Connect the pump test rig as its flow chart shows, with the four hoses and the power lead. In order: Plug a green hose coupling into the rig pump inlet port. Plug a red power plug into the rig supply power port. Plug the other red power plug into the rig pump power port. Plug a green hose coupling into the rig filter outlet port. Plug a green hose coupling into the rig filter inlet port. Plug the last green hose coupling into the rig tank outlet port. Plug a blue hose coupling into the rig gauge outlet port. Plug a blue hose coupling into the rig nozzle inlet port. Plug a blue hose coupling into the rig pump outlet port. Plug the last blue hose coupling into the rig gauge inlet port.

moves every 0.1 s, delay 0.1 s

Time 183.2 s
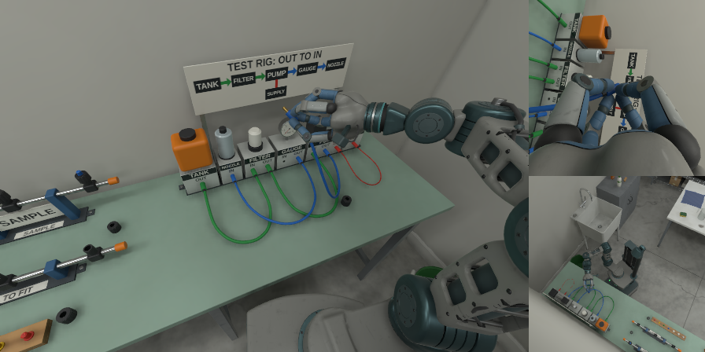C547 R525571371420526555525432569010t500481657i509500653m500510653r481500657e579551273 E496547

R551477528500516500500t500513493i491500494m500491494r520500489
R551481528500517499500i490500494m500490494r521500489
R548493528499519498500
R540507528497521497500
R522528520491517494500
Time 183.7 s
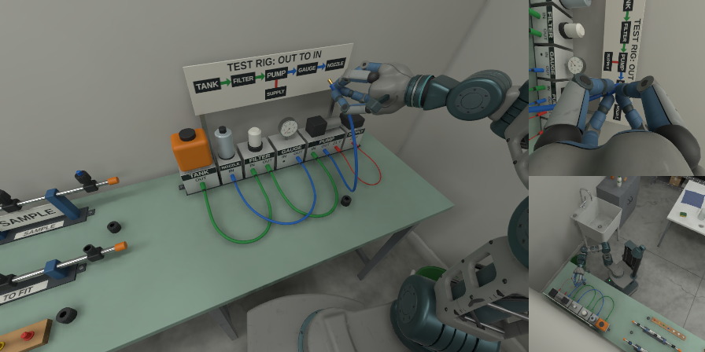C548 R552565387443529576544433559010t500481657i509500653m500510653r480500657e579551272 E496547

R504545512486513492500
R488556505485509492500
R477559499487506492500
R472559495488504493500e499501498
R471559494488504494500
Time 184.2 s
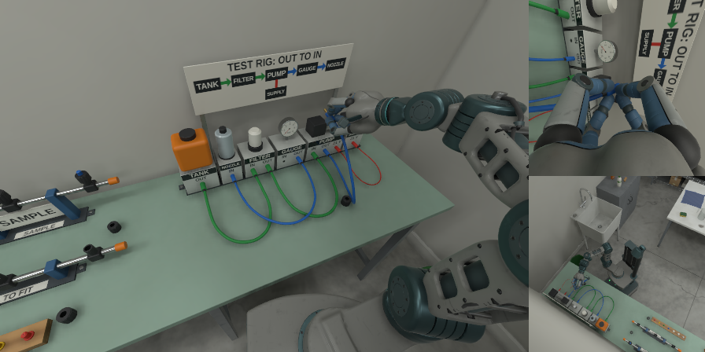C548 R547593389460554574546442567010t500481657i509500653m500510653r480500657e576551271 E496547

R472558493488504494500
R471558494489504493500
R472558495489504493500
R473556496489504494500
R476552500490504495500
